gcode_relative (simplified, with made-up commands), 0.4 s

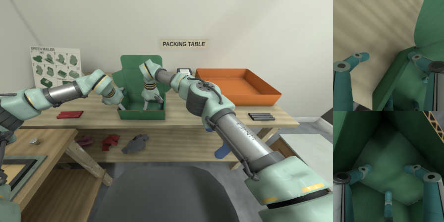R 619 94 20, 8 7 -99, -16 99 6, 81, tips 0 -50 146, 40 24 146, -43 24 147. L 616 273 61, 55 9 -83, 79 -38 48, 96, tips 0 57 146, 48 -28 146, -49 -28 147. Base. Head 0 42. Camera 107 1 457, 74 0 -67, 0 -100 0

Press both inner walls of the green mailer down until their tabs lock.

T1 G91 G1 X0.0 Y0.0 Z0.0 A0.0 B0.0 C0.0 S90.5
T1 M100 (index) 4.6 1.4 0.0
T2 G91 G1 X0.6 Y1.6 Z-0.1 A0.6 B0.0 C-0.9 S94.4
T2 M100 (middle) 2.0 -0.8 -0.3
